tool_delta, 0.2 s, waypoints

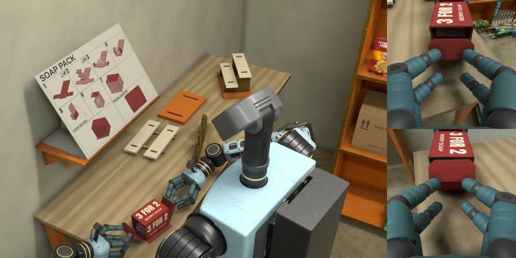R -73 1170 1141, -66 34 -67, -71 0 70, 26, tips 19 -21 131, 19 21 131, -19 21 131, -19 -21 131. L -231 1169 978, 66 34 67, 71 0 -70, 26, tips 18 21 131, 19 -21 131, -19 -20 131, -19 21 131. Base. Camera 2021, 0 60 80, 100 1 0

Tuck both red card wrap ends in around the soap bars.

R511501500500500500501t500500500i500499500m500500501r500500500 L512501505500500500499t500500500i500500500m500500500r500500500 B500500500
